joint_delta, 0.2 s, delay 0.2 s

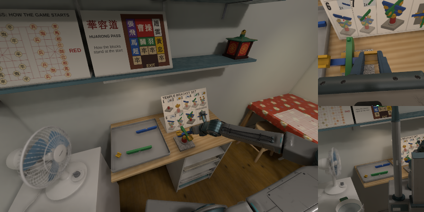R joints 75 66 81 129 -108 33 -131, 569 -51 136, 62 25 -74, 37 -93 0, 27. Torso joints 550. Base. Camera 10 155 746, 80 5 -60, 6 -100 0

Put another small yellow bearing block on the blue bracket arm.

R499497498497512499493511 B500500500
